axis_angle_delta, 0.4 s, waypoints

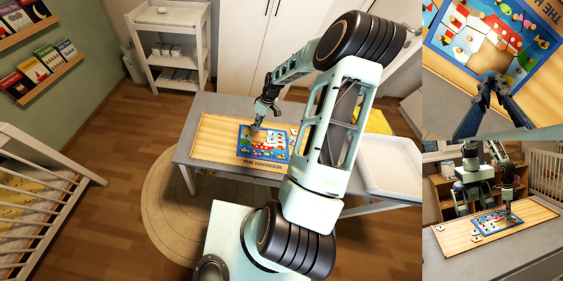R 569 6 73, 0 1 -100, -80 60 0, 11. Base. Camera -11 149 727, 54 11 -83, 20 -98 0

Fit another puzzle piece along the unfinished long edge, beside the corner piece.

position: 0.2 0.9 -2.2; rotation: -0.02 0.02 1.00 2.6; gripper: 0.0
base: 0.0 0.0 0.0
